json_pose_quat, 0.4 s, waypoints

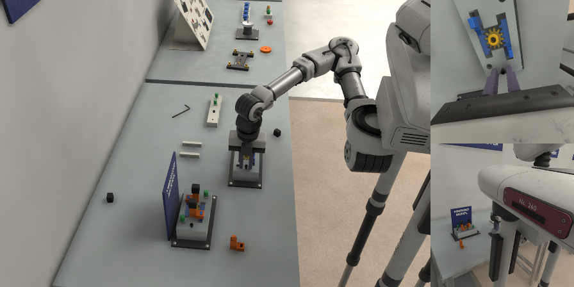R 567 -84 69, 0 0 -100, -100 -8 0, 18. Base. Camera 474 860 952, 15 -75 -64, -98 -20 0
{"arm": {"position": [0.567, -0.084, 0.069], "rotation": [0.003, 0.735, -0.679, 0.000], "gripper": 0.018}, "base": [0.000, 0.000, 0.000]}

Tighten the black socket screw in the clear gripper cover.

{"arm": {"rotation": [0.003, 0.961, -0.278, -0.004]}}
